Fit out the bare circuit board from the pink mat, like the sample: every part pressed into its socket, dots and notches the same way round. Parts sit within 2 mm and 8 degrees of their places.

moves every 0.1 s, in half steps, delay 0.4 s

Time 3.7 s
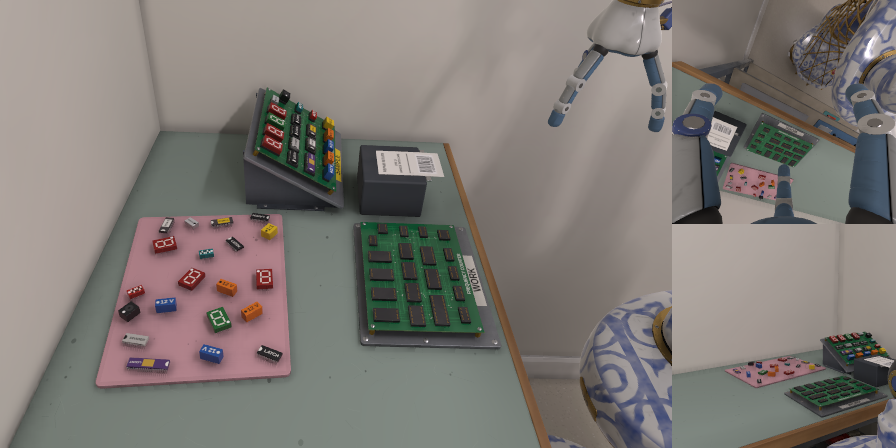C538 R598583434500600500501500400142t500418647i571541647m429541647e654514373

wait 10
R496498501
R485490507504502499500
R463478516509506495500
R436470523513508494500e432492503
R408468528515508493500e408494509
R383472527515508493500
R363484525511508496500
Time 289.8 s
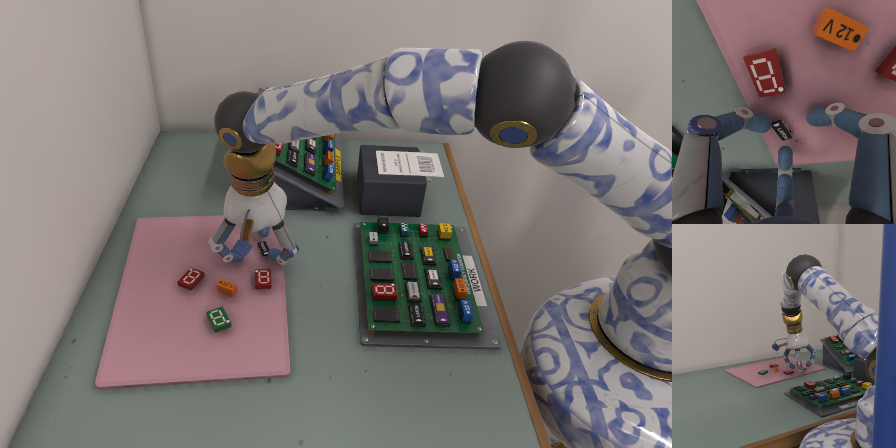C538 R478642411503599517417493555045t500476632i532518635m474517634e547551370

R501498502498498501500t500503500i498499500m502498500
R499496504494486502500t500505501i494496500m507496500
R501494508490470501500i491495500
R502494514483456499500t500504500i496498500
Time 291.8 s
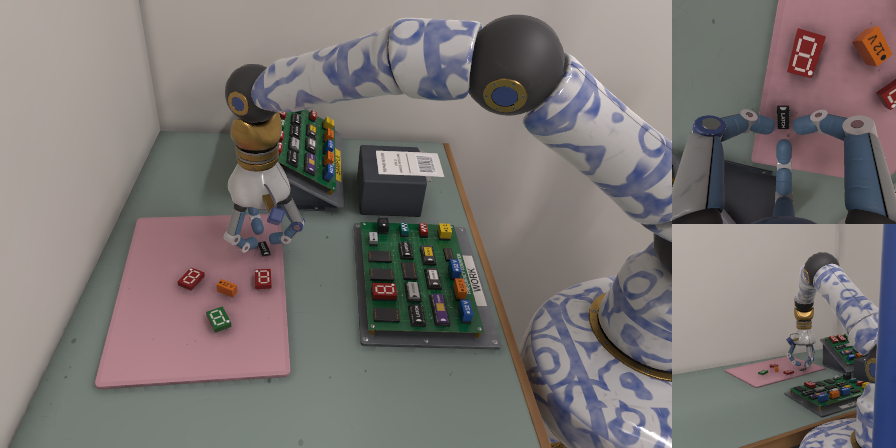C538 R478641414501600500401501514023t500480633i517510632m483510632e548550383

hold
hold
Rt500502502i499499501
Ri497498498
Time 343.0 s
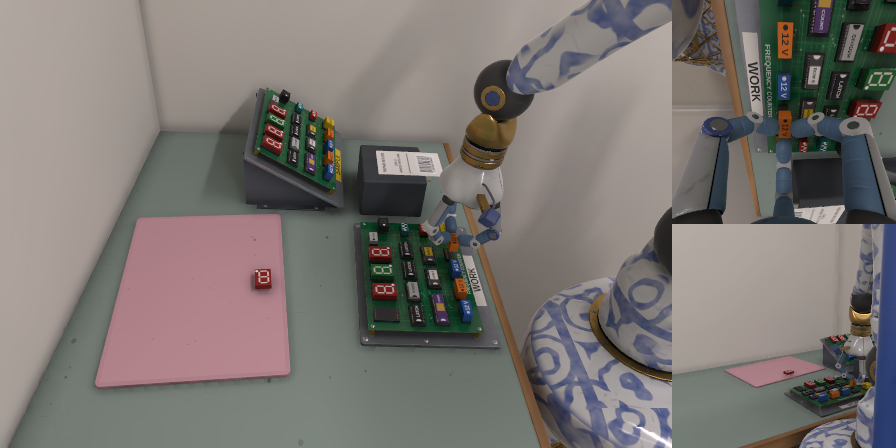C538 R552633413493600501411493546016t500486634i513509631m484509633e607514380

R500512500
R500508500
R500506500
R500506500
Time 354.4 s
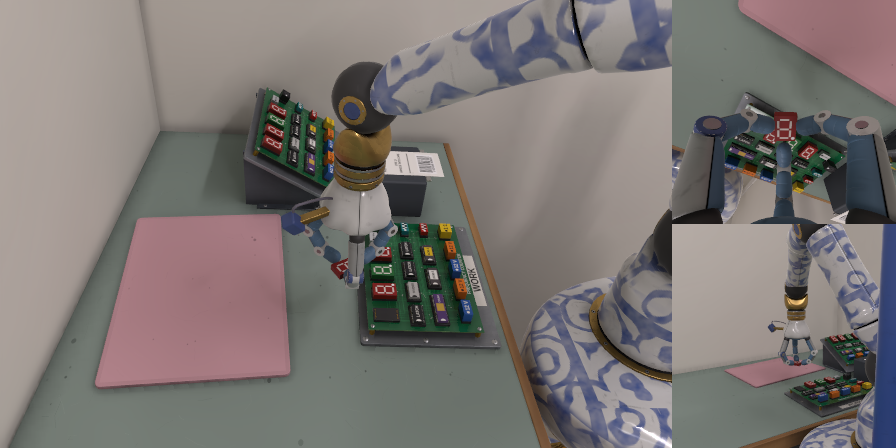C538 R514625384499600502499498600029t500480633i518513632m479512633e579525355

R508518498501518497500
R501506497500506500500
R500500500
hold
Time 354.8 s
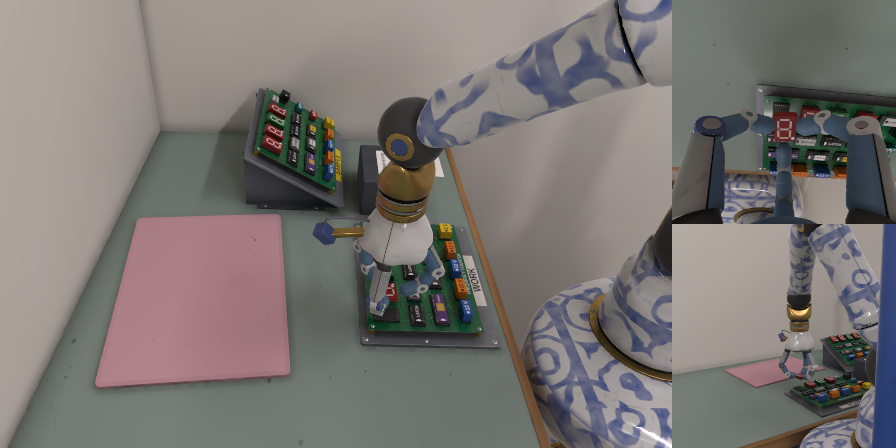C538 R525632380500600502541498591029t500480633i518513632m479512633e587523351

hold
R503502497
R504504494501498502500
R503508495
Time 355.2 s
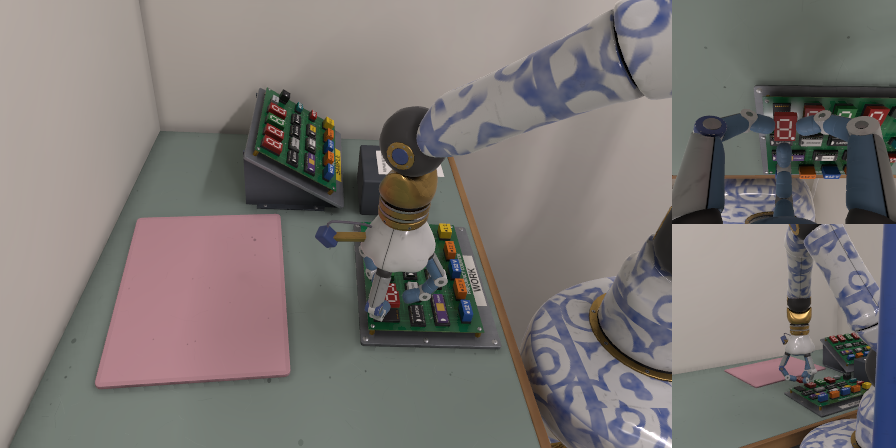C538 R525633380500600502546498589029t500480633i518513632m479512633e586524349

R501510497
R500514500
R500514500
R500512500
R500508500
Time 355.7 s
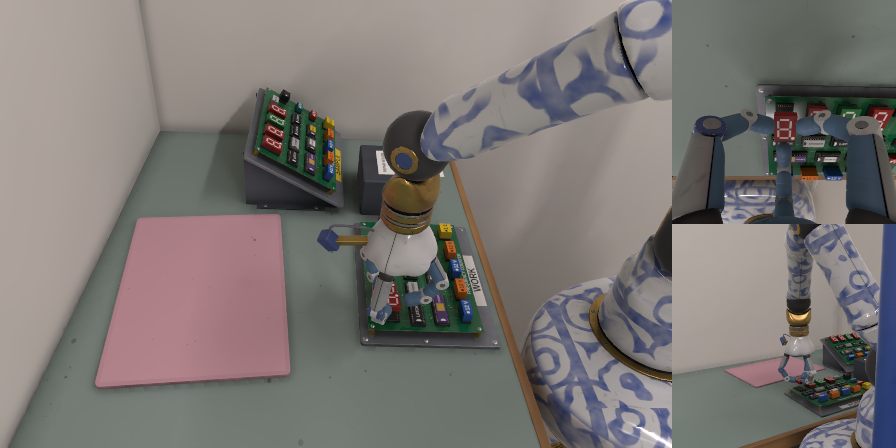C538 R526634379499600503545498589029t500480633i518513632m479512633e586524348

R500506500
R500506500
hold
hold
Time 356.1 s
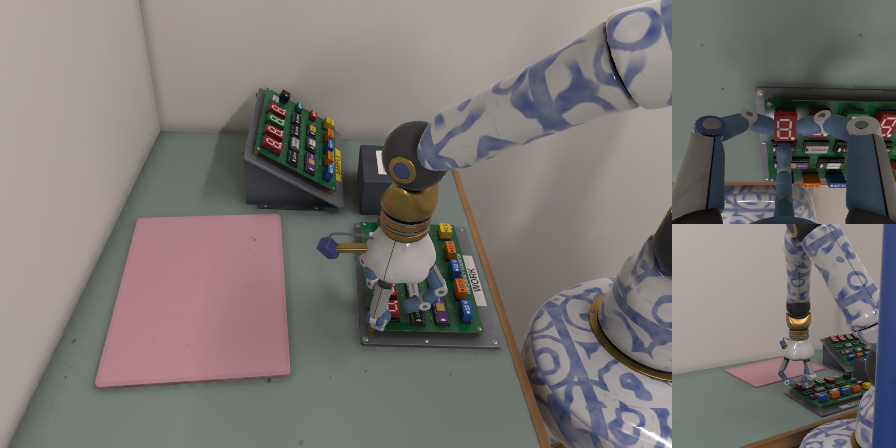C538 R526637379500600503545498589029t500480633i518513632m479512633e584525348

hold
Rt500501499i499498499
Rt500500499i499500500
Rt500499500i501501500m499501500
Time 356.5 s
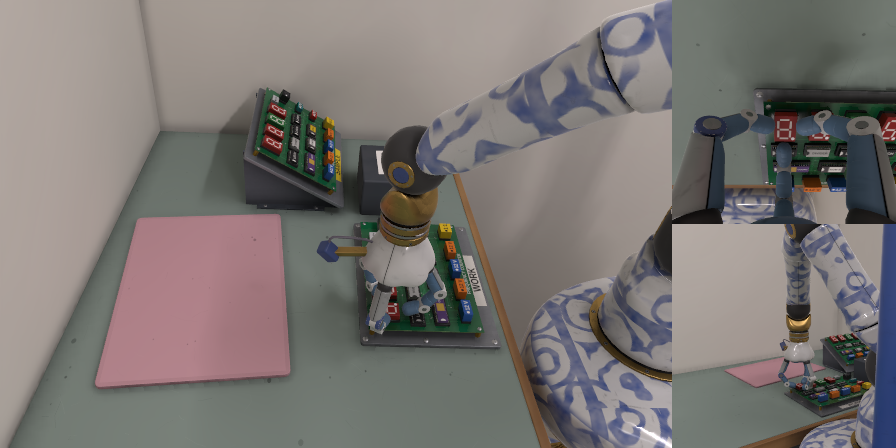C538 R526639379500600503545498589029t500480633i518513632m479512633e584526348

R501498502t500498500i502501500m498501500
R501496502t500497500i503501500m497502500
R501492502t500495500i502500500m499501500
R500488500i502499501m501499500
R500488500
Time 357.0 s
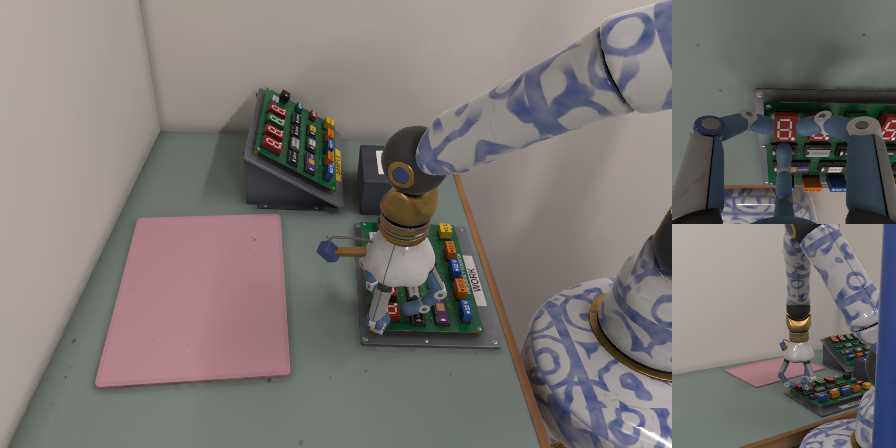C538 R526639379500600503545498589030t500480633i518514632m478513633e584526348

R500492500m501499500
Ri501500500
hold
hold
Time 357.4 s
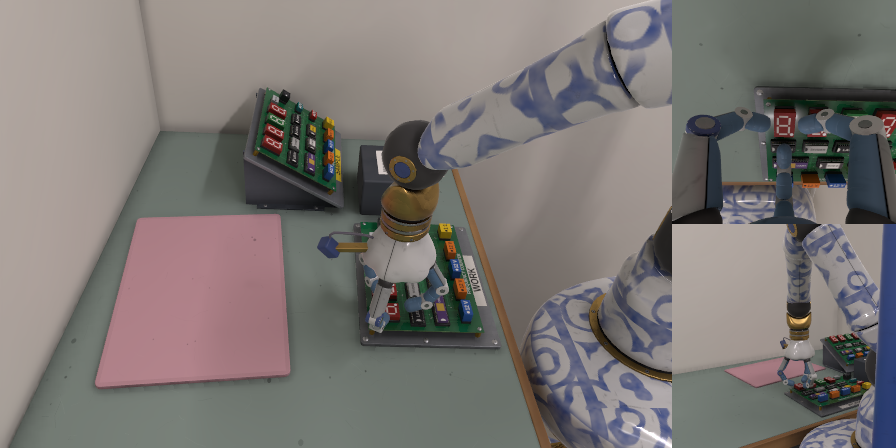C538 R526637379500600503545498589035t500475633i521513632m477513633e585525348

R497498503498500501500t500506500i495497500m505497500
R495498504494500502500t500512500i490494500m510494500
Rt500511500i490494500m510494500
Rt500500498i498498498m503498498
Rt500498500i499499500m502499500
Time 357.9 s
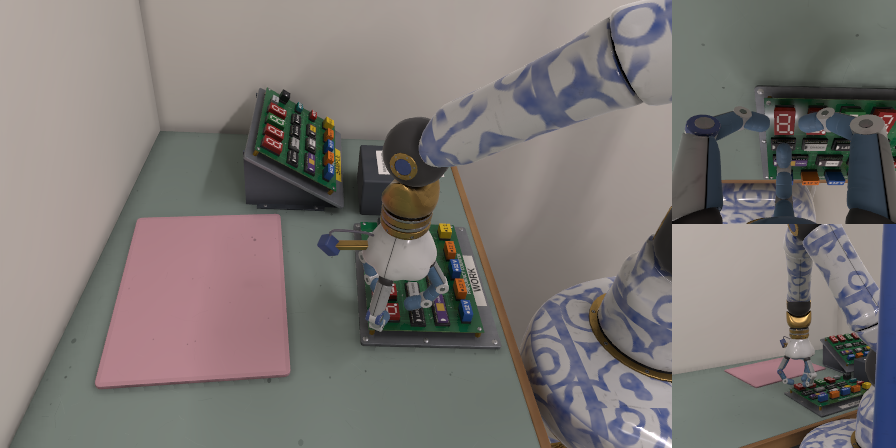C538 R526636379500600503545498589035t500475633i522513632m478513633e585525348

Rt500498500m501500500
R500500500t500503499i496497498m504498498
Rt500502500i499499500m502499500
Rt500501500i499500500m501499500
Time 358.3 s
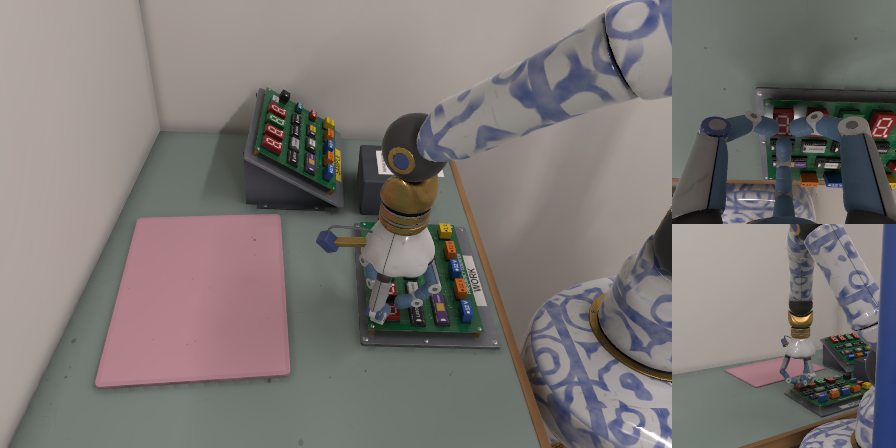C538 R525636379499600500545500589016t500483632i514508632m486508632e585524350

R500502500t500502499i497498498m503498498
R500506500t500501500i501500500m500500501
R500510500t500502499i498499499m503499499
R500516500t500501501i501501502m499501502
R500520500t500501500i499500500m501499499
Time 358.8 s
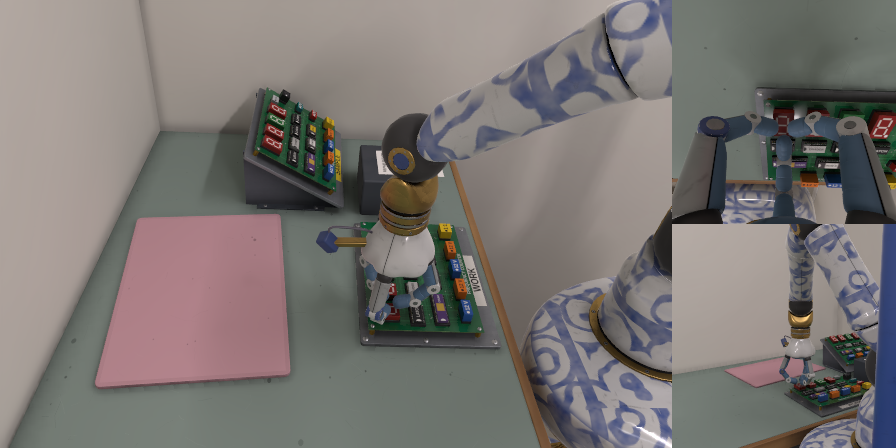C538 R525636379499600500545500589012t500484632i512507632m489507632e585524350

R500522500t500503499i496498498m504497498
R500528500t500505498i493496496m507496496
R502526499
hold
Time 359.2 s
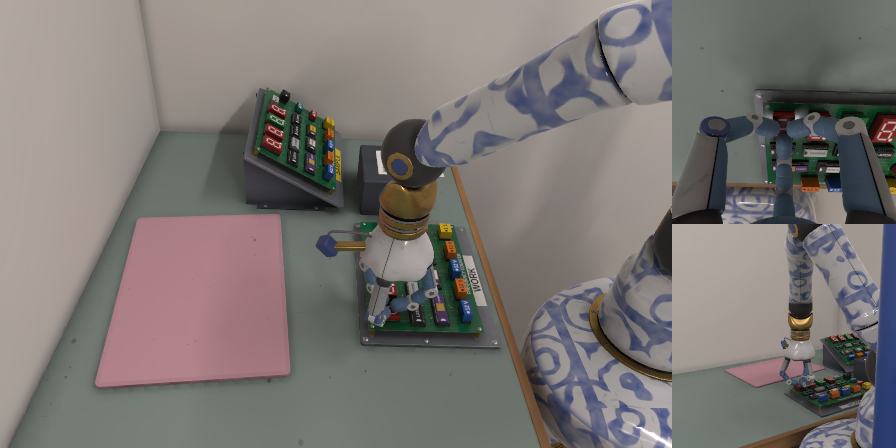C538 R525638379499600500545500589009t500486631i511506631m491506631e583525349

hold
R502504499t500501502i496498500m503499500
R502486499t500498504i500500503m499502503
R502476499t500495504i504503504m494504504
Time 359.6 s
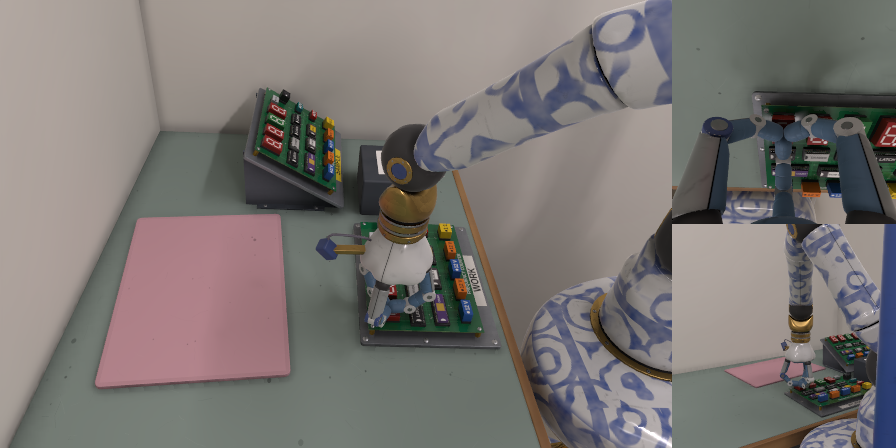C538 R525639379498600500545501589002t500490627i508504627m494503627e582526349

R502468499t500494503i506504504m493505504
R500466500
R500468500
R500480500i501500500
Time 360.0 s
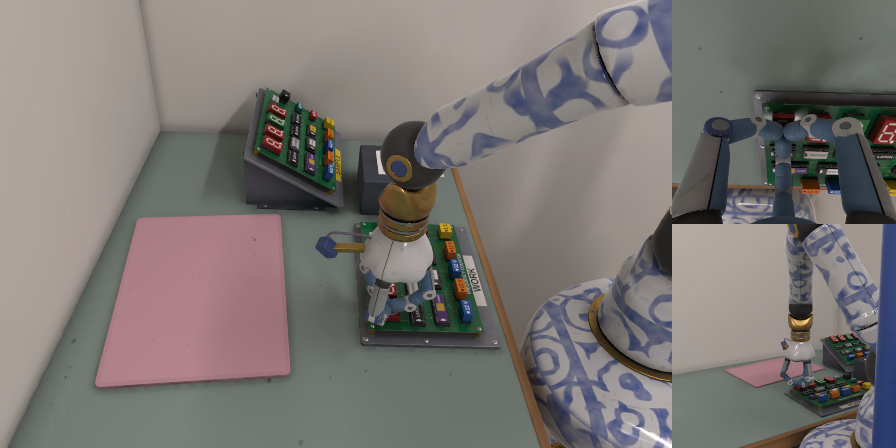C538 R525637379499600500545500589003t500489630i508504630m493504629e583525350

R501492502
hold
R500500500
R500496500t500498500i503502500m498502500
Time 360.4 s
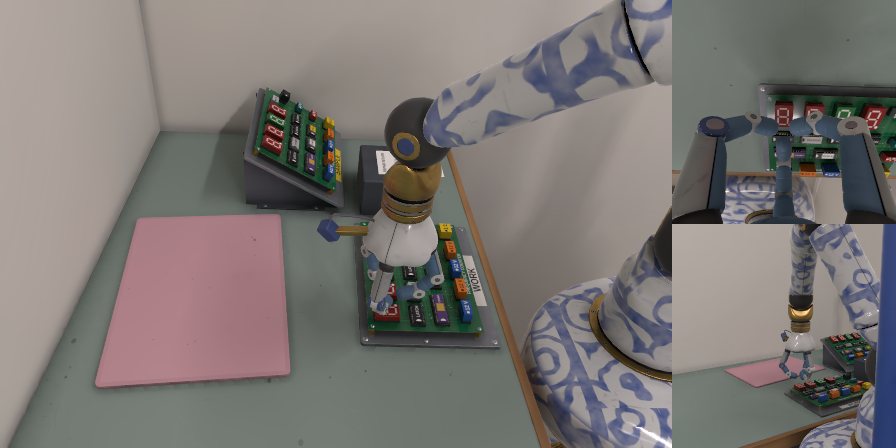C538 R526631379498600500545501589015t500484633i513508633m487507633e588523351

R501478504499502498500t500492500i507505500m493504500
R504456513499506498500t500487500i512507500m488507500
R508440537500508500500t500485503i514508504m485508504
R515434560500510500500t500486507i516509510m484509510
R519446578499512498500t500483513i515509513m485509513
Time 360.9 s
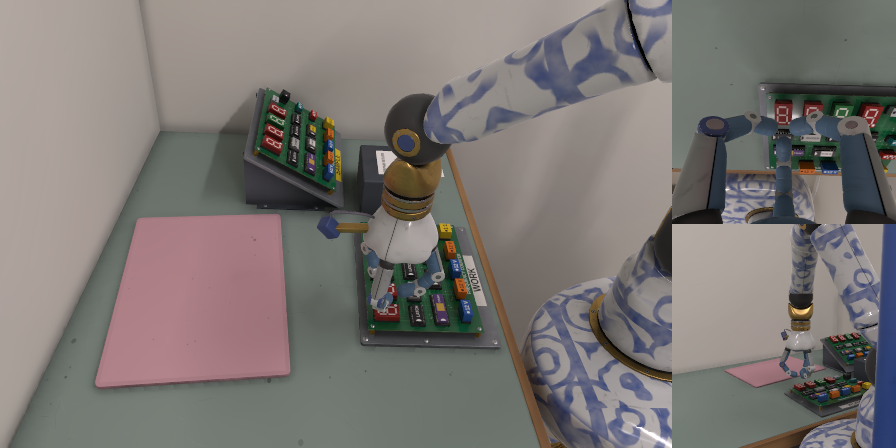C538 R526630379499600500545500589016t500484633i514508633m486508633e589522352

R520468582499510498500t500482510i516509509m485509509
R516484568501508497500t500484505i515509504m485509504
R513492548502506499500t500485501i515509501m485509501
R506498525t500482500i515509500m484509500
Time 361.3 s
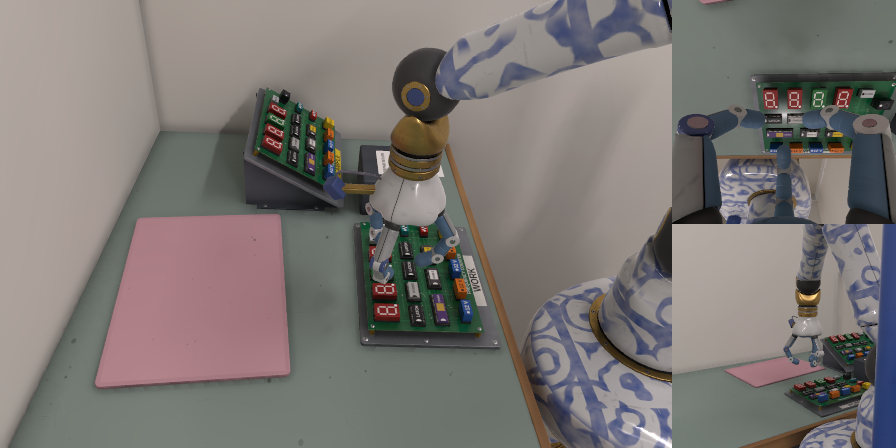C538 R527618387499600500550501587052t500467636i529517637m470517638e595518358

Rt500481500i516509500m484509500
Rt500482500i516509500m484509500
Rt500487500i512507500m488507500
Rt500491500
